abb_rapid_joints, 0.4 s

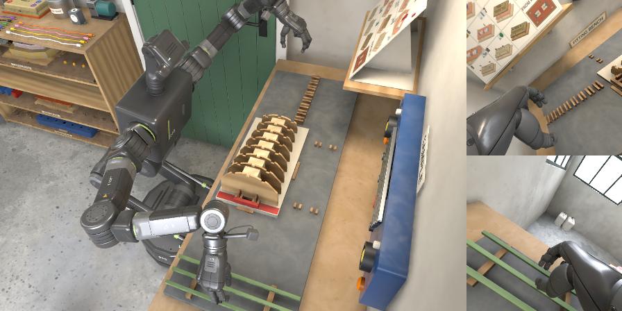R joints 130 68 -110 92 62 -100 106, 532 -519 90, 16 1 -99, 8 -100 0, 22, tips 15 29 124, 24 65 126, 7 66 125, -10 40 66, -21 39 59. L joints 141 74 -86 102 91 -98 27, 452 399 243, -2 3 -100, -100 0 2, 62, tips 15 -8 124, 24 -85 126, 7 -85 126, -10 -40 66, -21 -39 59. Torso joints 159. Base. Camera 755 -819 1071, -30 58 -76, 92 37 -8
T_ROB_R: MoveAbsJ [130.4,67.7,-109.6,92.3,62.4,-99.8,106.4], vmax, fine, tool0;
T_ROB_R: g_MoveTo 21.8;
T_ROB_R: Set_thumb [14.9,28.5,124.4];
T_ROB_R: Set_index [23.5,65.0,125.5];
T_ROB_R: Set_middle [6.5,65.6,125.2];
T_ROB_R: Set_ring [-9.9,40.0,65.8];
T_ROB_R: Set_little [-21.1,39.5,59.4];
T_ROB_L: MoveAbsJ [141.0,74.0,-85.8,102.1,91.1,-97.8,27.0], vmax, fine, tool0;
T_ROB_L: g_MoveTo 61.9;
T_ROB_L: Set_thumb [15.2,-8.0,124.3];
T_ROB_L: Set_index [24.0,-84.7,125.6];
T_ROB_L: Set_middle [6.6,-85.0,125.6];
T_ROB_L: Set_ring [-10.0,-40.4,66.2];
T_ROB_L: Set_little [-21.4,-38.5,59.0];
Set_torso [159.5];
Set_base [0.0,0.0,0.0];

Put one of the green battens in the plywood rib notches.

T_ROB_R: MoveAbsJ [128.0,68.2,-109.8,88.7,61.0,-97.8,107.6], vmax, fine, tool0;
T_ROB_R: g_MoveTo 22.3;
T_ROB_R: Set_thumb [14.7,28.6,124.4];
T_ROB_R: Set_index [23.6,65.0,125.5];
T_ROB_R: Set_middle [6.5,65.0,125.7];
T_ROB_R: Set_little [-20.8,39.5,59.5];
T_ROB_L: g_MoveTo 62.3;
T_ROB_L: Set_thumb [15.4,-8.1,124.4];
T_ROB_L: Set_index [24.0,-84.9,125.6];
T_ROB_L: Set_middle [6.6,-85.2,125.7];
T_ROB_L: Set_ring [-10.0,-40.5,65.5];
T_ROB_L: Set_little [-21.2,-38.6,58.9];
Set_base [-0.1,0.0,0.0];
